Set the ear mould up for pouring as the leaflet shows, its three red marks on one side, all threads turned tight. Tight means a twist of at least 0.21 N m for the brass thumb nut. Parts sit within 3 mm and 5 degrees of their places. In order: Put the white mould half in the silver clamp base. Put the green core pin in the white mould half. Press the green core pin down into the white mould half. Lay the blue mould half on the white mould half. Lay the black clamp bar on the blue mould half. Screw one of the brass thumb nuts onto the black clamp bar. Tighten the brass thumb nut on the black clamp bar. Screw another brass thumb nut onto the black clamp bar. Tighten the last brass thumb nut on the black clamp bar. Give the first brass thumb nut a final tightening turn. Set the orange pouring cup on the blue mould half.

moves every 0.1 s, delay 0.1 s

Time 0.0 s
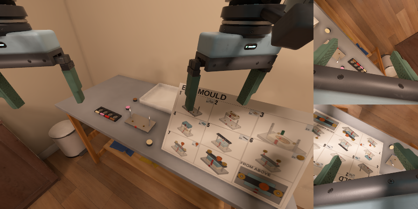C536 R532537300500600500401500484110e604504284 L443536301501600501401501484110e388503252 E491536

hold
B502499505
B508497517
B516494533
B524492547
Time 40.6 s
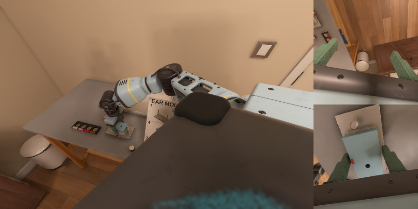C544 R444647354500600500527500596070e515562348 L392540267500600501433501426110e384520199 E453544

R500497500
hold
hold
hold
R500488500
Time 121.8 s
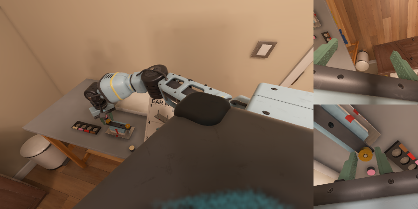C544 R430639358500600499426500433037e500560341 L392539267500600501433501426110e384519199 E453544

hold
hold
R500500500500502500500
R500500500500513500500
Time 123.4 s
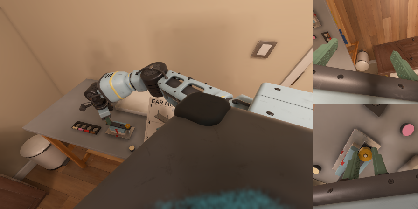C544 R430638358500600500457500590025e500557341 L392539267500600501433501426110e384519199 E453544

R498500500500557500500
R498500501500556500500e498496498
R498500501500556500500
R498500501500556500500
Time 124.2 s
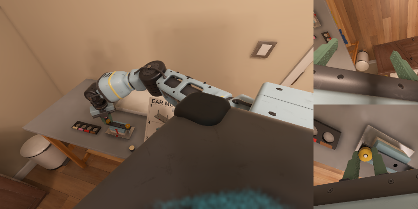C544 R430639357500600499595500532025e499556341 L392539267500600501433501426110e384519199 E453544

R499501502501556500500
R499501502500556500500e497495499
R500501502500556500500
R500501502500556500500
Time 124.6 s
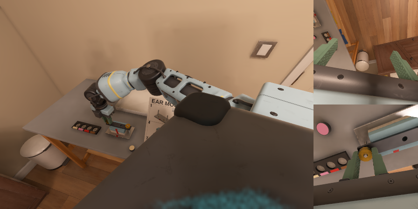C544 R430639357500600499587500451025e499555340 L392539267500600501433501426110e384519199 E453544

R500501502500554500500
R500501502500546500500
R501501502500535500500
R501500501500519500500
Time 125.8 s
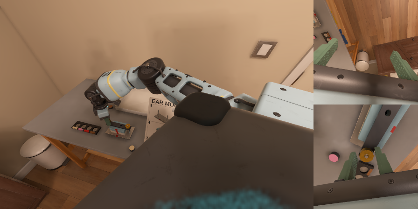C544 R430639358500600499547500412037e498554340 L392539267500600501433501426110e384519199 E453544

R499499499501443500500
R499500500500444500500
R500501500500444500500
R500500500500444500500
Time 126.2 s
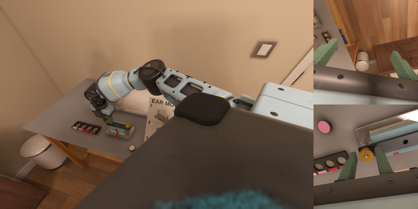C544 R430639358500600500597500476037e499555341 L392539267500600501433501426110e384519199 E453544

R500500500500443500500
R500500500500443500500e500499500
R500500500500443500500
R499499500500443501500
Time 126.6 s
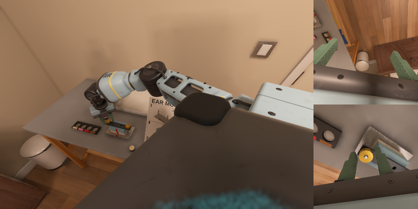C544 R430639358500600499588500548037e499556341 L392539267500600501433501426110e384519199 E453544

R500500500500444501500
R501501500501444500500
R500500500501444500500
R500500500500443500500
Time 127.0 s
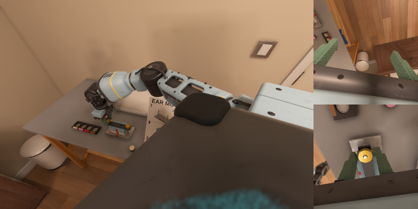C544 R430639358500600500511500599037e500557341 L392539267500600501433501426110e384519199 E453544

R500500500500443500500
R500500500500444500500
R500500500500444500500
R500501500500444500500
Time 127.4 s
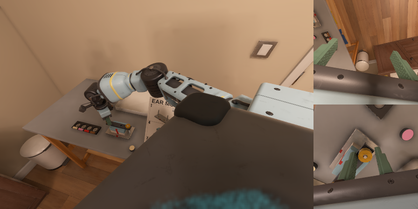C544 R430638358500600500433500574037e500558341 L392539267500600501433501426110e384519199 E453544

R500500500500445500500
R500500500500454500500e499498499
R500500500500466500463
R500499500500481500500
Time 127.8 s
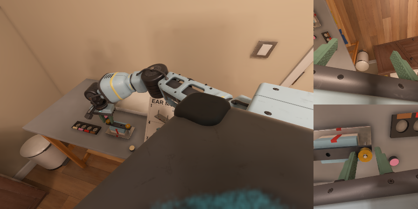C544 R430639358500600499400500505037e500558341 L392539267500600501433501426110e384519199 E453544

hold
hold
hold
hold
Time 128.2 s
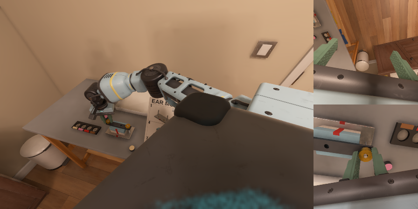C544 R430639358500600499401500488025e500558341 L392539267500600501433501426110e384519199 E453544

R499500500500512500500
R499500500500525500500
R500500500500537500500
R500500501500546500500
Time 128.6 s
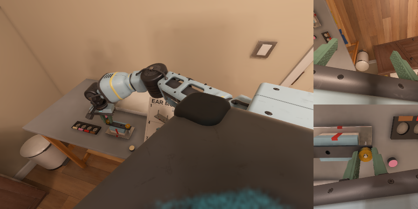C544 R430639358500600499401500513025e500558341 L392539267500600501433501426110e384519199 E453544

R500500501500550500500
R499500501500551500500
R499500501500551500500
R499500501500551500500
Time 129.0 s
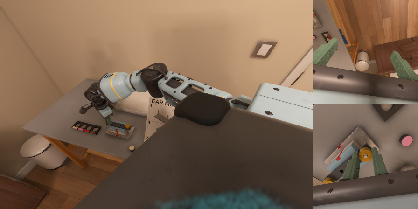C544 R430639358500600500436500577025e500558341 L392539267500600501433501426110e384519199 E453544

R500500501500550500500
R500500501500550500500e498496499
R500500501500551500500
R499500502500549500500
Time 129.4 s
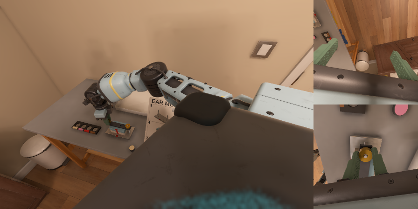C544 R430639358500600500506500600025e500557341 L392539267500600501433501426110e384519199 E453544

R499500502499541500500
R500500502500532500500
R500500502500525500500
R500500502500521500500
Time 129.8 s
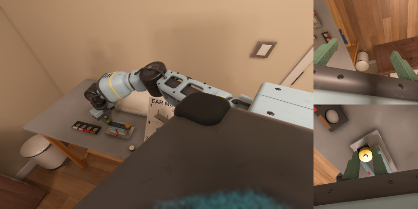C544 R430639358500600500558500581025e500557341 L392539267500600501433501426110e384519199 E453544

R500500502500519500500
R500500502500518500500
R500500502500518500500
R500500502500519500500
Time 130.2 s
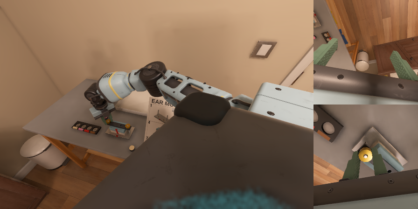C544 R430639358500600500579500561025e499557341 L392539267500600501433501426110e384519199 E453544

R500500502500519500500
R500500502500518500500
R500500502500518500500
R500500502500518500500
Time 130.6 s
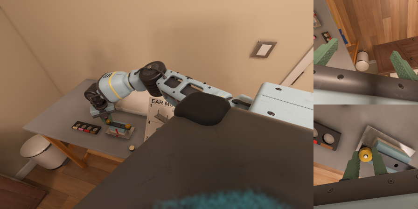C544 R430639358500600500593500537025e499557341 L392539267500600501433501426110e384519199 E453544

R500500502500518500500
R500500502500519500500e499496500
R500500502500519500500
R500500502500518500500
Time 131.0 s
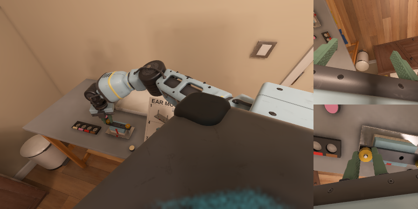C544 R430639358500600499600500510025e499556341 L392539267500600501433501426110e384519199 E453544

R500500502500518500500
R500500502500519500500
R500500502500519500500
R500500502500518500500
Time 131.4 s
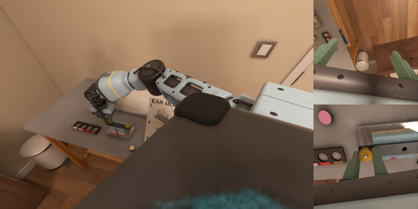C544 R430639358500600499598500482025e499555341 L392539267500600501433501426110e384519199 E453544

R500500502500514500500
R500500502501510500500
R500500500500500500500
hold
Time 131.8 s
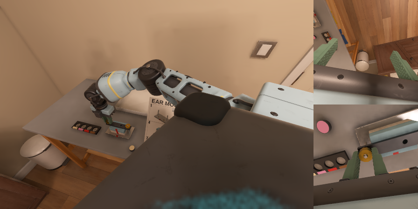C544 R430639358500600499594500466025e499555340 L392539267500600501433501426110e384519199 E453544

hold
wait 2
R500500500500503500500
R500500500500508500500
R500500500500510500500
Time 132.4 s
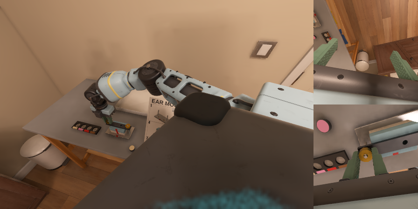C544 R430639358500600499594500467025e499555340 L392539267500600501433501426110e384519199 E453544

R500500500500509500500
hold
R500500500500503500500
hold
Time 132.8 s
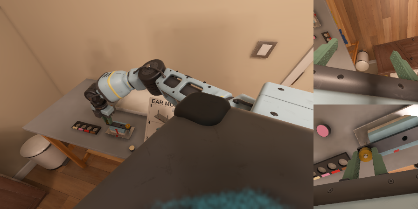C544 R430639357500600499591500458025e499555340 L392539267500600501433501426110e384519199 E453544

hold
R500500500500501500515
R500499500
R500498500500501500500
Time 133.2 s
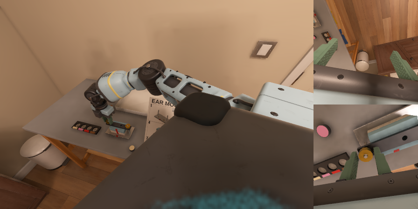C544 R430639357500600499590500457040e499555340 L392539267500600501433501426110e384519199 E453544

hold
R500499500
hold
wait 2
R500492500500496500500
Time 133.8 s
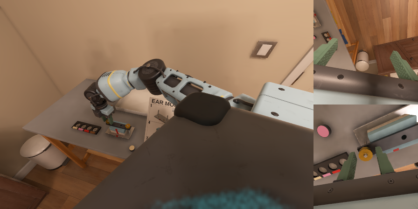C544 R430638357500600499590500457040e499555341 L392539267500600501433501426110e384519199 E453544

R502484500500490500500
R510482498500481500500
R520486494500472500500
R529491492500465500500
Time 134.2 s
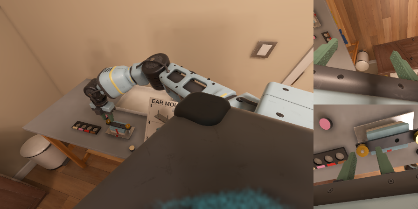C544 R433632357500600499597500476040e502551343 L392539267500600501433501426110e384519199 E453544

R535497491500462500500
R538500490500460500500
R537500490500459500500
R533500491500461500500e529493509
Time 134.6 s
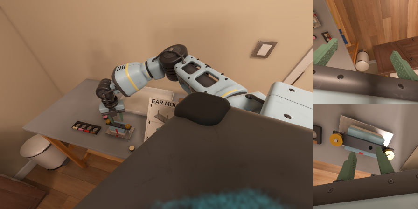C544 R446631353500600500596500527040e517546350 L392539267500600501433501426110e384519199 E453544

R528502492500463500500e524494506
R519503495500467500500
R513505497500474499500
R506503498500485499500
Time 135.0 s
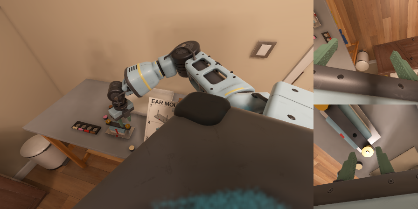C544 R458632350500600500564500577040e527544354 L392540268500600501433501426110e384519199 E453544

hold
R500500500
hold
R500501500
R500507500
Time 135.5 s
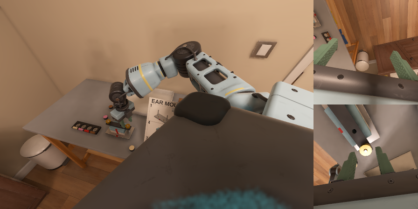C544 R459633350500600500558500582040e528545354 L392540267500600501433501426110e384519199 E453544

R500514499
R501516499
R500513500500500500460
R500508500
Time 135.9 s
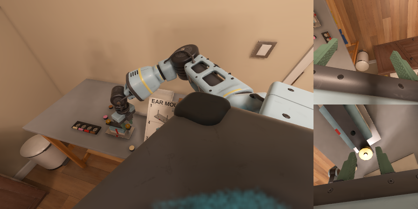C544 R460638349500600500558500582040e528547354 L392540268500600501433501426110e384519199 E453544

hold
hold
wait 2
R500501500500507500500
R500501500500515500500
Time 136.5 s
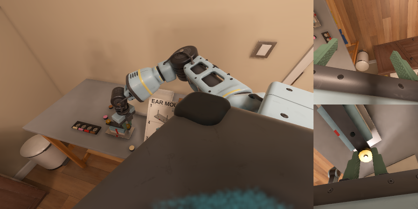C544 R459639350500600500558500582025e527548353 L392540268500600501433501426110e384520199 E453544

R500501500500519500500
R500501500500519500500
R500501500500519500500
R500501500500519500500e500498501
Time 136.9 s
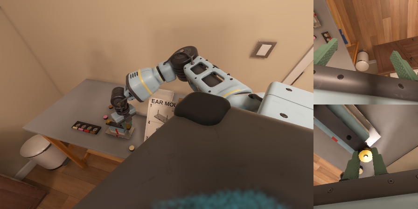C544 R459639350501600500576499566025e527549353 L392540268500600501433501426110e384520199 E453544

R500501500500514500500
R500501500500509500500
R500501500500508500500
R500501500500507500500
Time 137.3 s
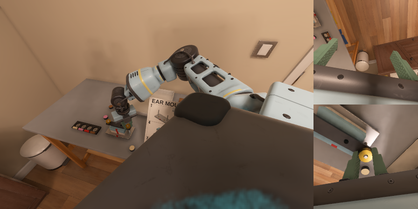C544 R460639349501600500587499549025e527548353 L392539267500600501433501426110e384519199 E453544

R500501500500507500500
R500501500500507500500
R500501500500507500500
R500501500500507500500
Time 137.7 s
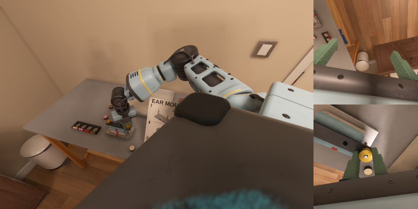C544 R460639349501600500591499540025e527548353 L392539267500600501433501426110e384519199 E453544

R500501500499507500500
R500501500499507500500
R500500500500499500500
hold
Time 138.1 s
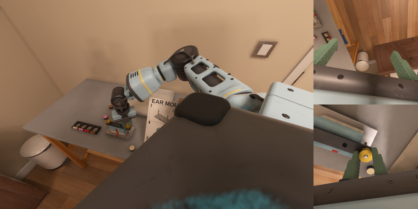C544 R460639349501600500595499532025e527548353 L392539267500600501433501426110e384519199 E453544

hold
hold
hold
R500500500500504500500
R500500500500509500500
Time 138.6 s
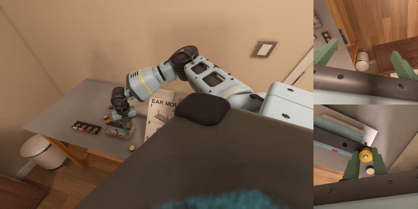C544 R460639349501600500594499535025e527548353 L392539267500600501433501426110e384519199 E453544

R500500500500510500500
R500500500500509500500
hold
hold
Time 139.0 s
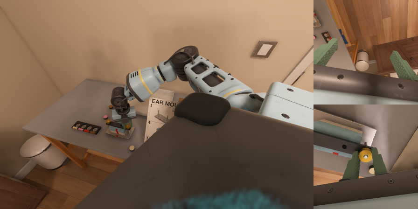C544 R460639349501600500597499525025e528548353 L392539267500600501433501426110e384519199 E453544

R500499500500502500515
hold
R500498500
R500499500500500500500
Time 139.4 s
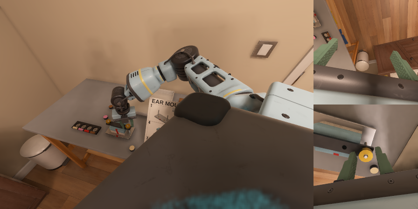C544 R460638349501600500598499522040e528548353 L392539267500600501433501426110e384519199 E453544

hold
R500500500
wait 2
R502489504
R506479511500500500506
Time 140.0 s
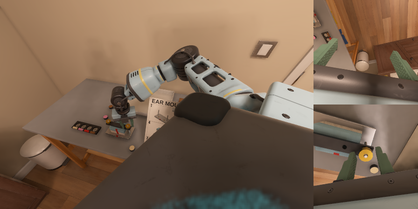C544 R460638349501600500598500522040e528548353 L392539267500600501433501426110e384519199 E453544

R515478528500498500500
R526485545500495500500
R532492553500494500500e529496503
R537497553500494500500
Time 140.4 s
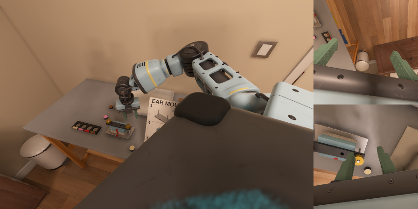C544 R466630361500600500597500525046e536545355 L392539267500600501433501426110e384519199 E453544

R543499547500493500500
R550500539500492499500
R555500530501492500500
R560500524501491500500
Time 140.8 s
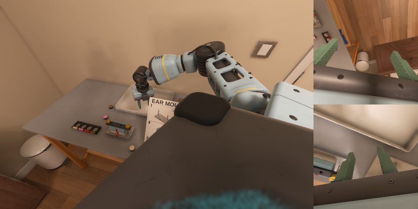C544 R485629381501600499594500535046e551545355 L392539267500600501433501426110e384519199 E453544

R562500517500491500500
R562500513500491500500
R563500511500490499500
R564499511500490499500
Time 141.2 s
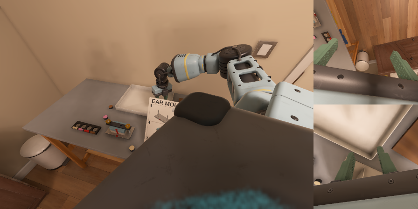C544 R511629389500600500588500547046e572546351 L392539267500600501433501426110e384519199 E453544

R563499511500491500500
R563500512500491500500
R563500512500490500500
R564500511500490499500
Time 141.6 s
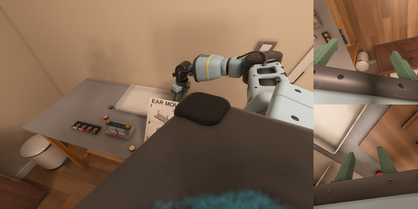C544 R539629394500600500580500559046e590548343 L392539267500600501433501426110e384519199 E453544

R564500511500491499500
R563500511500492500500
R564500511500492500500e517505484
R563500511500492500500e513506487 Le499502502
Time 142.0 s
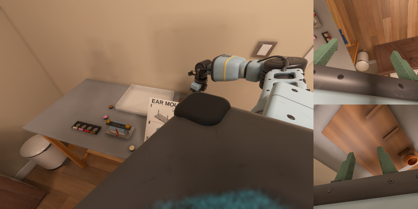C544 R567629399500600500572500570046e601549335 L392539267500600501433501426110e384519199 E453544

R562503511500492499500e507504492
R557505511501493500500e501500498
R545513507500494499500e495501503
R528514505500494499500e493500507
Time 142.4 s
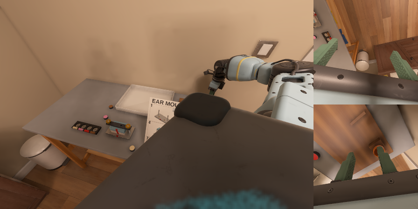C544 R591629403500600500564500577046e605550331 L393538267500600501433501426110e384519199 E453544

R512509503
R503503501
hold
hold
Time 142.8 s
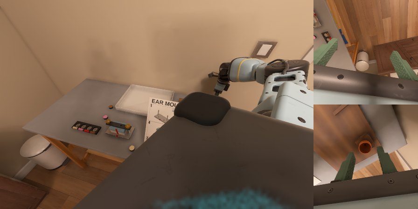C544 R601634405500600500559500581046e602551333 L392539267500600501433501426110e384520199 E453544

R501513498
R502525497
R501526498
R500521499
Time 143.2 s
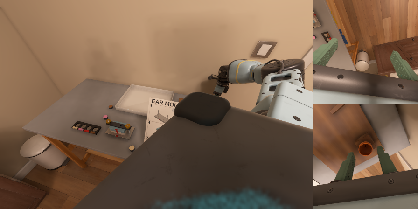C544 R602639404500600500559500581046e600551335 L392539267500600501433501426110e384520199 E453544

R500512500
hold
hold
hold
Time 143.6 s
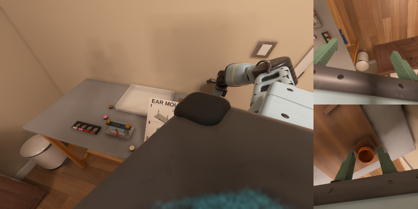C544 R602645404500600500559500581046e597551338 L392539267500600501433501426110e384520199 E453544

R500500500500500501497
hold
hold
hold
